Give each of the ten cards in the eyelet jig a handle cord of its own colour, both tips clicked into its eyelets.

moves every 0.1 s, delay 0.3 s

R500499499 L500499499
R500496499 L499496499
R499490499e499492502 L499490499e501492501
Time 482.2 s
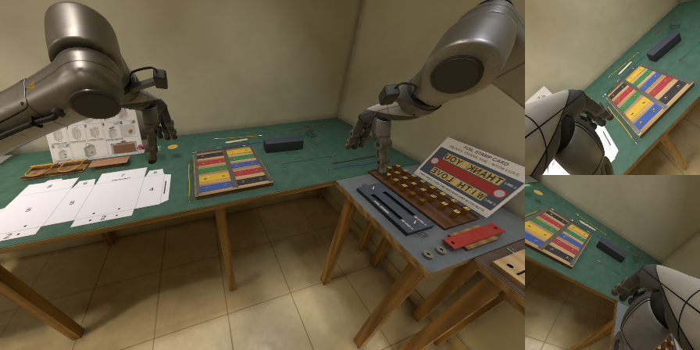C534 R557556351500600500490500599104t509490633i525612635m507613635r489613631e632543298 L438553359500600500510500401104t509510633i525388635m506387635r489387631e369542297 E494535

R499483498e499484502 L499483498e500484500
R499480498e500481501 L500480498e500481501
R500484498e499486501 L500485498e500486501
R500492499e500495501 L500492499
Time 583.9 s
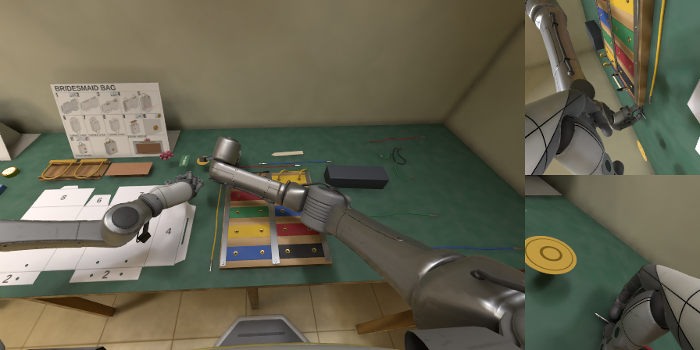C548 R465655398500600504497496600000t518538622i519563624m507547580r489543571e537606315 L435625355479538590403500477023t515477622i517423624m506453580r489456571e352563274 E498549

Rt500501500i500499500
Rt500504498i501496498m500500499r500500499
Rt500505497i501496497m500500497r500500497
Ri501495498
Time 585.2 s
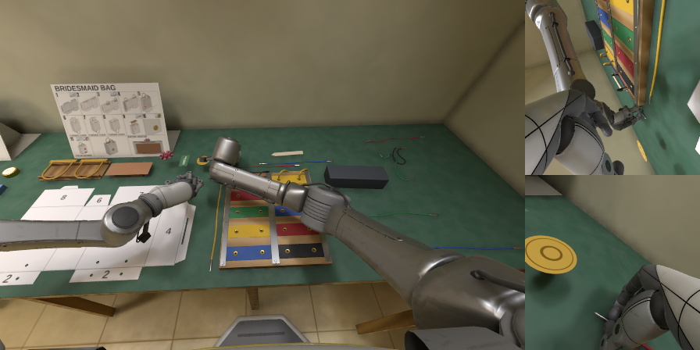C548 R465654398500600504497496600000t518542622i520559623m507547574r489544566e537606315 L435625355479538590403500477023t515477622i517423624m506453580r489456571e352563274 E498549

R501466498501497498500i501494497r500501498
R500462497502495496500t501508497i501493496m500501497r500501497
R500457497502493494500t501509497i501492496
R499453496503491493500t501510496i501491495m500500497r500501498
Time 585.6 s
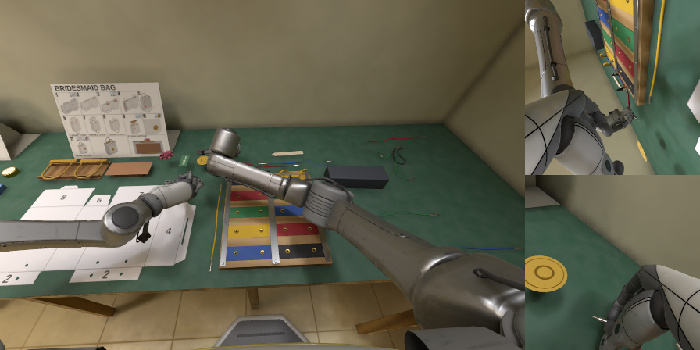C548 R465645397500600504496496600000t518543622i520559624m507547573r489545565e538604317 L435625355479538590403500477023t515477622i517423624m506453580r489456571e352563274 E498549

R499449495503488492500e504475516
R500446495503487491500t501510495m500501498r500501498e504471517
R500444495504487490500e501468517
R499444495504487490500e500467515
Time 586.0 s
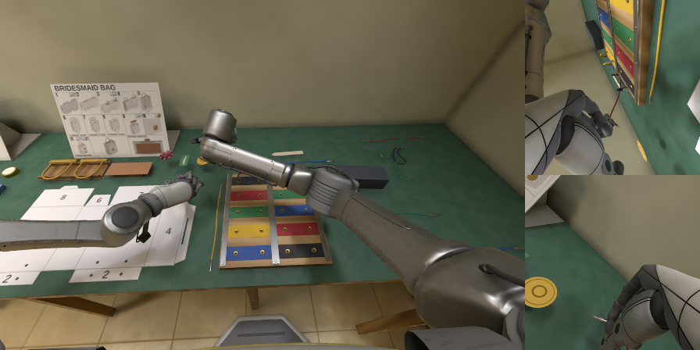C548 R465624396510599510482492598000t518543623i519559624m507548570r489546562e541595323 L435625355479538590403500477023t515477622i517423624m506453580r489456571e352563274 E498549

R499444494504487490500
R500443494504487490500
R500443494504487490500e502457515
R499444494503487490500e505450515 L503499500
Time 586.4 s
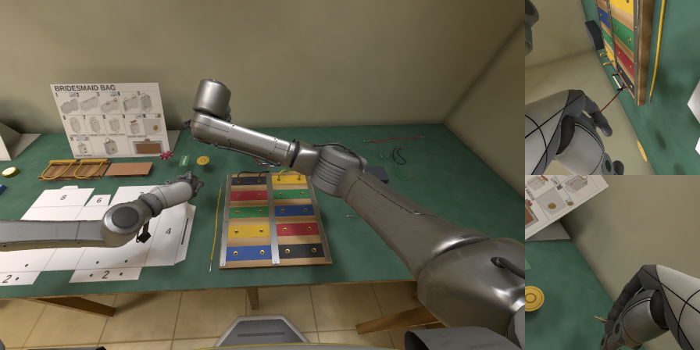C548 R465604395520596517465490593000t518543622i519559623m507549569r489547561e542586328 L435625355479538590403500477023t515477622i517423624m506453580r489456571e352563274 E498549

R500447493503487490500e503455511 L513499503
R500452489503487491500e501464507 L526499508
R499462483504488492500 L538498512
R499474479504489492500 L544498514
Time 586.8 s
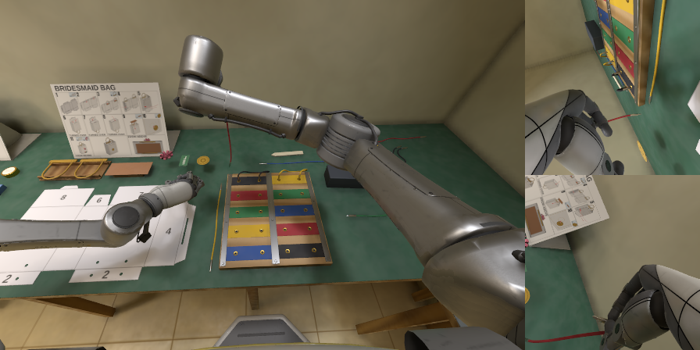C548 R465581393530591528446492584000t518543622i519559623m507549569r489547561e544568334 L435625355479538590403500477023t515477622i517423624m506453580r489456571e352563274 E498549

R497485475503490493500 L545498514e530518538
R497491473502492493500 L543499513e529515535
R497496474502493494500 L536498511e526512528
R498498477501494496500 L528498508e521509521
